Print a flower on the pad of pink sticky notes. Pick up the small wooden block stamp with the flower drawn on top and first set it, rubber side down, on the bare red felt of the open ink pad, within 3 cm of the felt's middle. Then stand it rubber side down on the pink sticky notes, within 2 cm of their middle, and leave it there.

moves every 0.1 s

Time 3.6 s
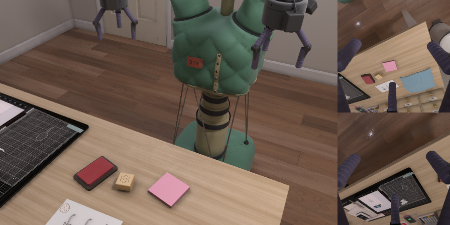C538 R461597466500600500589500454102e474492541 L560586401500600500589500454102e603492470

R500499501500500500476 L500498501
R501500495499502500500
R502503486498505499500
R505508468495512498500
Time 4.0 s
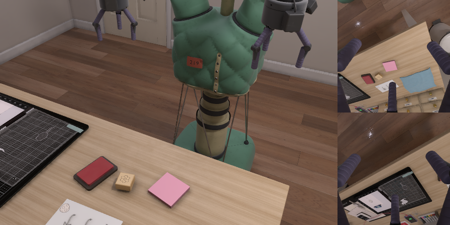C538 R461598464501600499587499451098e474493540 L560586401500600500589500454102e603492470

R508514450492518496500
R510518433490524495500
R512522422488528494500 L501499501
R513525416487531494500
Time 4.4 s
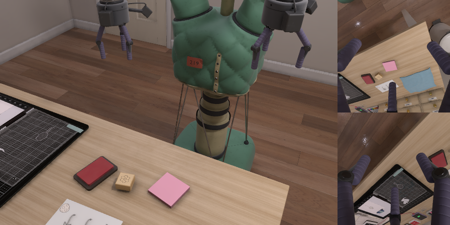C538 R464604443504599489572489431078e472498527 L560586401500600500589500454102e603492470

R514526414486532494500
R514528413486533494500
R514529413485533494500
R513531414485533494500
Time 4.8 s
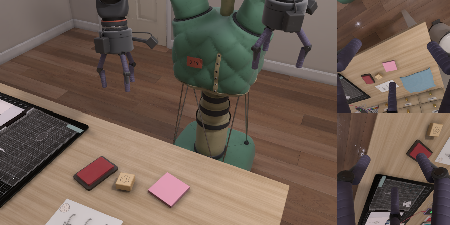C538 R468613415504596474542475413078e473509510 L560586401500600500589500454102e603492470

R513533415485533494500
R511536417485532494500
R511539419485532494500
R509540428486530495500
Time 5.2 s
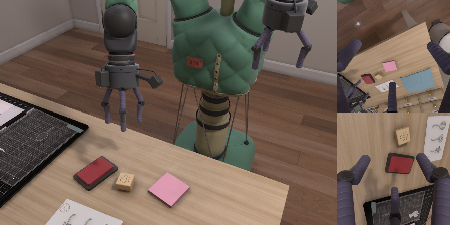C538 R471625389498592460508460409078e477524493 L560586401500600500589500454102e603492470

R506540440488526495500
R504536455490521496500
R501529470492516497500
R500520483494511499500
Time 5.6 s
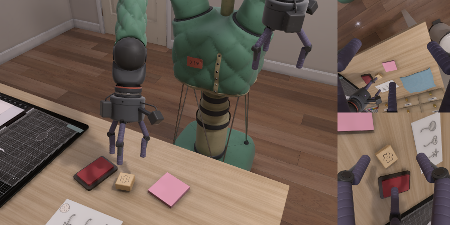C538 R473636375492588453486452413078e482541482 L560586401500600500589500454102e603492471

hold
hold
hold
hold
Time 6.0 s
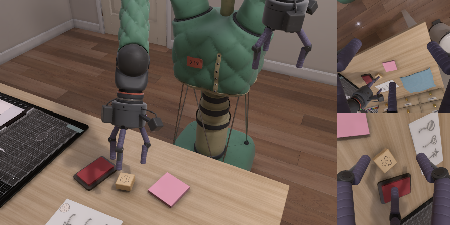C538 R473638373490587451483450415078e483544481 L560586401500600500589500454102e604492471

hold
hold
hold
hold
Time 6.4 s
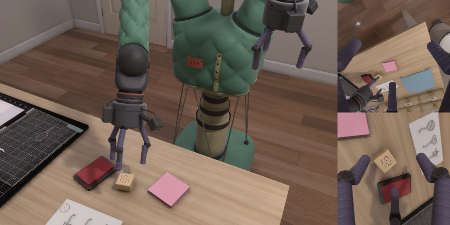C538 R473638373490587451483450415078e483544481 L560586401500600500589500454102e603492471

R499497503
hold
hold
hold
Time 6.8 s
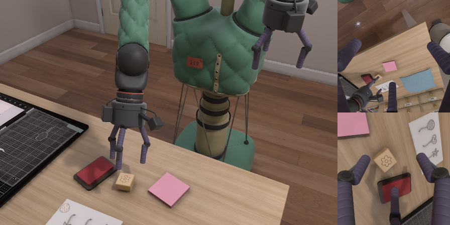C538 R473638374490587451483450415078e483544481 L560586401500600500589500454102e603492470

hold
R499505499
R497514495500501499500
R496525491
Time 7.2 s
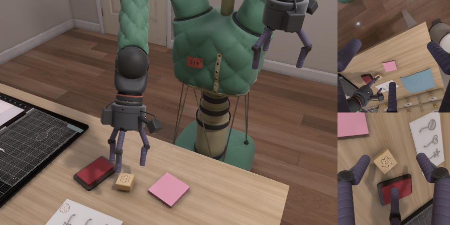C538 R472641373490587451482450415078e483545480 L560586401500600500589500454102e603492470

R496532489
R496530489499501500500
R497524492499501500464
R498515495
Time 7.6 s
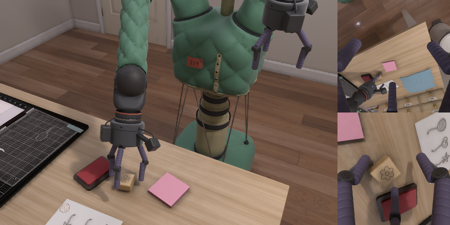C538 R471650369490587451481450415078e483555476 L560586401500600500589500454102e603492471

hold
hold
hold
hold
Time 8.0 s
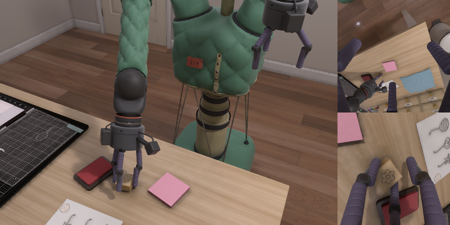C538 R471652368490587451481450415047e484557476 L560586401500600500589500454102e604492471

hold
hold
hold
R499492502500500500505
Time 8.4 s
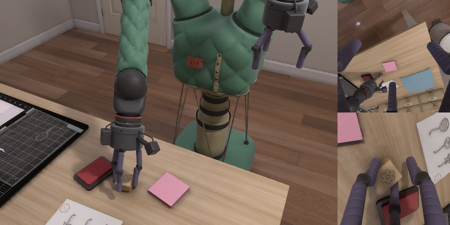C538 R471652368490587451481450415047e484557476 L560586401500600500589500454102e603492471

R496484503
R486474508500499500500
R474470514
R461473520500499501500
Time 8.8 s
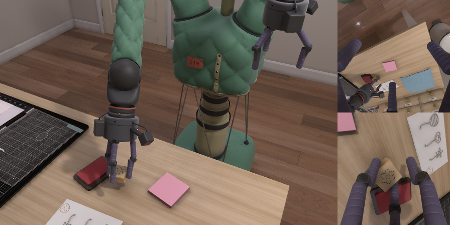C538 R466645371490586451482450415047e481552478 L560586401500600500589500454102e603492471

R454482523500499501500
R454494523
R460505520500499500500
R472512514
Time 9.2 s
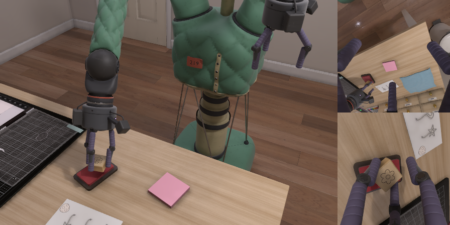C538 R452643377490586451483450415047e473548482 L560586401500600500589500454102e603492470

R484515509
R494515505
R498513504
R499508503
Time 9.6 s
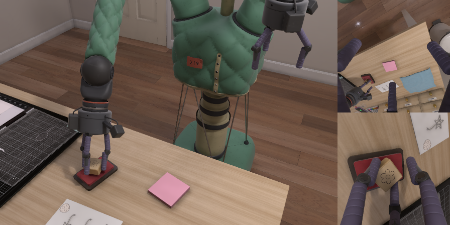C538 R450648378490586450483450415047e471551483 L560586401500600500589500454102e603492471

R500504502
hold
hold
R500502502501500500513
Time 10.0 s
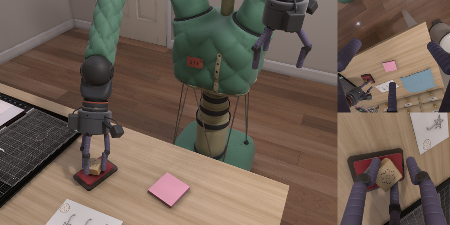C538 R450648378490586450483449415047e471551483 L560586401500600500589500454102e603492470

R500500502
hold
hold
hold
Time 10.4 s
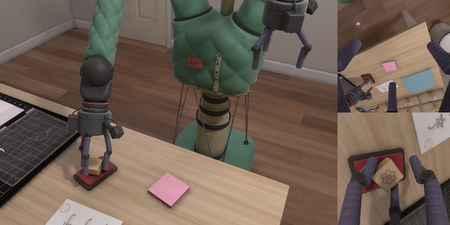C538 R450649379490587451483450415060e471551483 L560586401500600500589500454102e603492470

hold
hold
hold
hold
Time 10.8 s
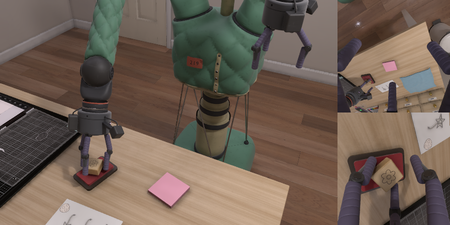C538 R450649379490587451483450415060e471551483 L560586401500600500589500454102e603492471

hold
hold
R501498501
hold
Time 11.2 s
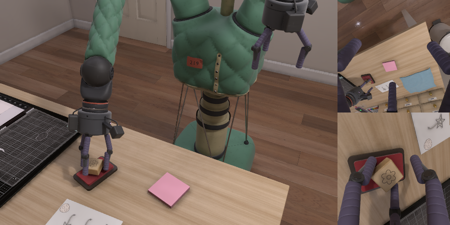C538 R450649379490587451483450415060e471551483 L560586401500600500589500454102e603492471

hold
R501497501500500500482
hold
hold
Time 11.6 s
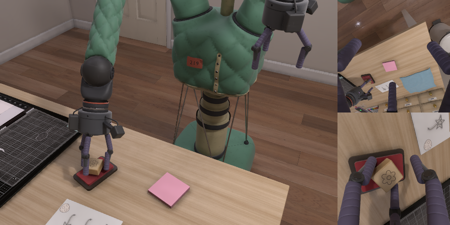C538 R450648378490587451483450415058e471551483 L560586401500600500589500454102e603492471

hold
hold
hold
hold
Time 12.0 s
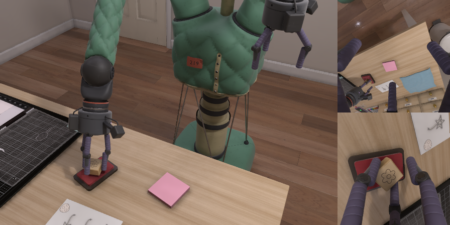C538 R450648378490587451483450415047e471551483 L560586401500600500589500454102e603492471

hold
R505490500499500500505
R513482498499499500500
R531478493500497500500
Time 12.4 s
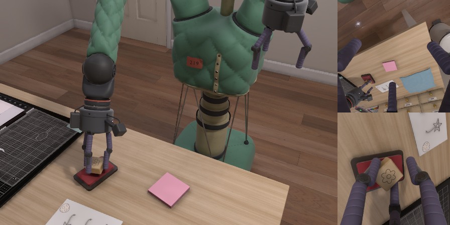C538 R452646378490586451484450415047e472549483 L560586401500600500589500454102e603492471

R548480488500495500500
R563486484500493500500
R570491482500492500500
R573495481500491500500
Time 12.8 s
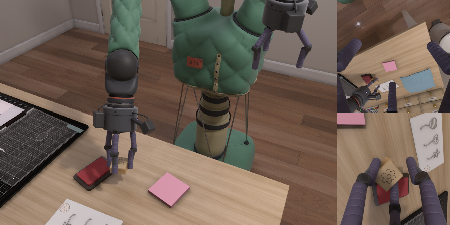C538 R474642372494587451491450414047e482547479 L560586401500600500589500454102e603492471

R574499481500491500500
R571502482499492500500
R565506484499493500500
R549509488
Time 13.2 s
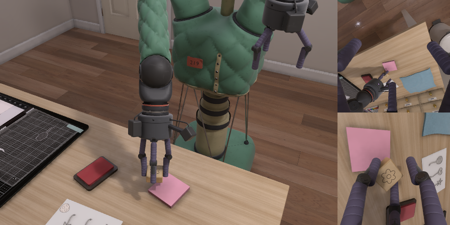C538 R493643366498587450497450413047e491549476 L560586401500600500589500454102e603492470

R533511492
R518508496
R508504499
hold
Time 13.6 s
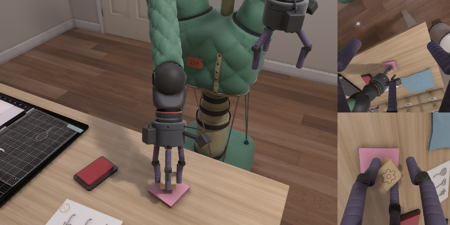C538 R499646365499586450498450414047e496553474 L560586401500600500589500454102e603492471

hold
R500499502
hold
hold
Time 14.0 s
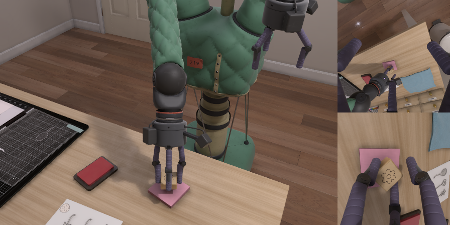C538 R499646365499586450498450414047e496553474 L560586401500600500589500454102e603492471

hold
R499498502
hold
hold
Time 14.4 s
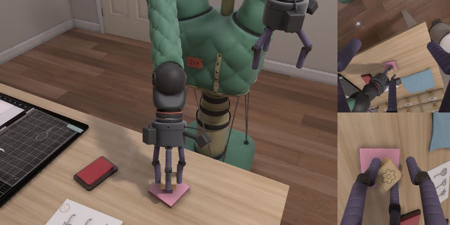C538 R499646365499586450498450414047e496553474 L560586401500600500589500454102e603492471

R499503501
R499508501
R499512501501500499500
R500511502
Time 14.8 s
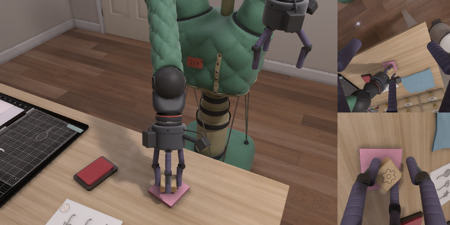C538 R499649365499587450498450413047e496555473 L560586401500600500589500454102e603492471

hold
R500503502500500500500
hold
hold
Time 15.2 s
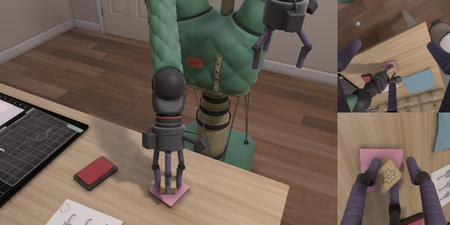C538 R499649364499587450498450413047e496556473 L560586401500600500589500454102e603492470

hold
R499501502500500500532
R499499502
hold
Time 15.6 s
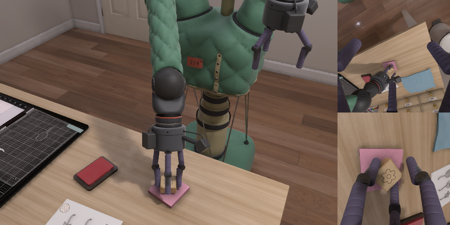C538 R499649364499587450498450413047e496556473 L560586401500600500589500454102e603492470

hold
hold
R500497502
R500490502
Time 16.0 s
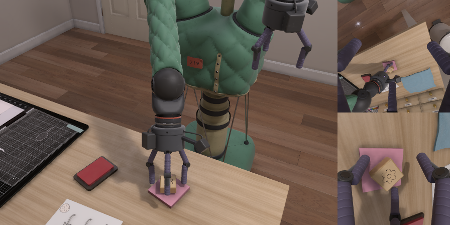C538 R499650365499587450498450413079e496556473 L560586401500600500589500454102e603492470

R500482502
R500468502
R500457501
R500451501
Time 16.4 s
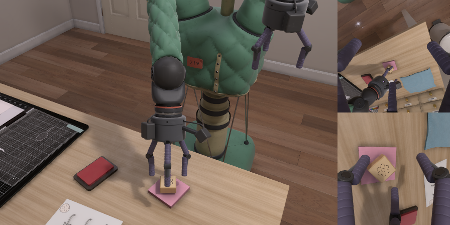C538 R499640365499587450498450413079e495550474 L560586401500600500589500454102e603492471

R500453501
R500461502
R500471502
R500481501
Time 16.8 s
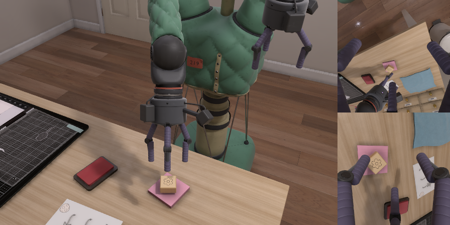C538 R499629365499587450498450413079e495543476 L560586401500600500589500454102e603492470

hold
hold
hold
R499498502
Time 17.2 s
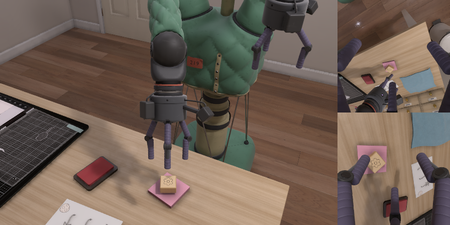C538 R499627365499587450498450413079e496541477 L560586401500600500589500454102e603492470

hold
hold
hold
hold
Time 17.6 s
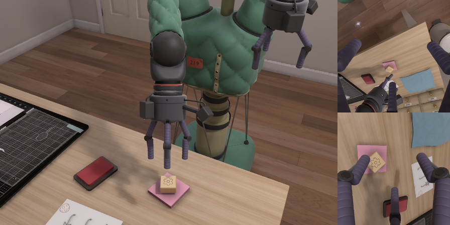C538 R499627365499587450498450413079e495541477 L560586401500600500589500454102e603492471

hold
hold
hold
hold
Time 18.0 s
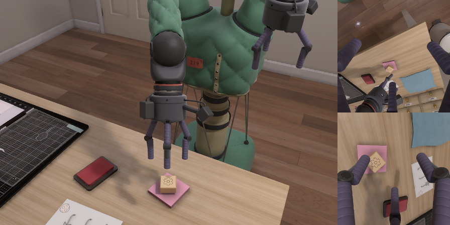C538 R499627365499587450498450413079e495541477 L560586401500600500589500454102e603492471

hold
hold
hold
hold
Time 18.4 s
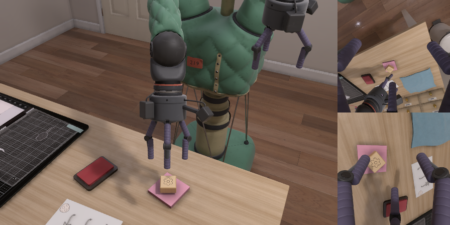C538 R499627365499587450498450413079e495541477 L560586401500600500589500454102e603492471

done
